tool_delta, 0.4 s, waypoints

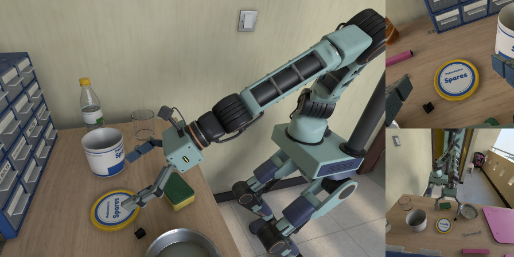R -138 367 354, -82 55 -18, -21 1 98, 138. Camera 1343, 2 53 85, 100 -4 0

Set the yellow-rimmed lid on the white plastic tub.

R474501555499499501500
